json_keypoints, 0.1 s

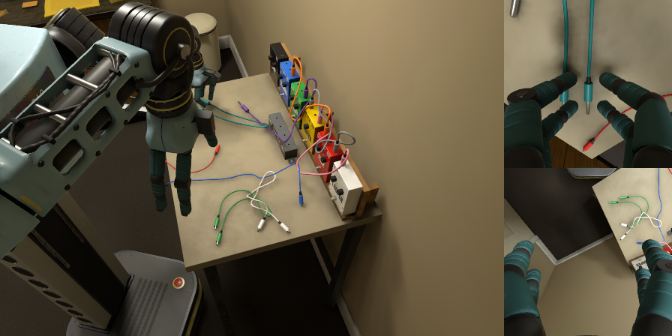R 411 -31 445, 0 0 -100, 0 100 0, 112, tips 19 -66 131, 19 66 131, -19 66 131, -19 -66 131. L 189 544 58, 5 -1 -100, -28 -96 0, 23, tips 19 20 131, 19 -19 131, -19 -19 131, -19 19 131. Base. Camera 604 -349 888, -17 60 -78, 97 23 -4
{"right": {"points": [410.8, -30.4, 565.0, 410.6, -96.5, 445.1, 410.6, 35.2, 444.9], "thumb": [18.6, -65.9, 131.2], "index": [18.6, 65.7, 131.2], "middle": [-18.6, 65.7, 131.2], "ring": [-18.6, -65.7, 131.2]}, "left": {"points": [183.4, 545.3, 178.4, 182.9, 523.5, 58.4, 195.0, 564.5, 58.5], "thumb": [18.5, 19.5, 131.1], "index": [18.6, -19.3, 130.9], "middle": [-18.6, -19.4, 131.3], "ring": [-18.6, 19.1, 131.3]}, "base": [0.0, 0.0, 0.000]}

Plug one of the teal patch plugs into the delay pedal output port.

{"right": {"points": [410.8, -30.5, 565.1, 410.6, -96.4, 445.1, 410.6, 35.3, 445.0]}, "left": {"points": [183.4, 545.2, 173.5, 183.1, 523.5, 53.5, 195.1, 564.4, 53.7], "thumb": [18.5, 19.4, 131.1], "middle": [-18.6, -19.0, 131.2], "ring": [-18.6, 19.2, 131.4]}, "base": [0.0, -0.1, 0.000]}
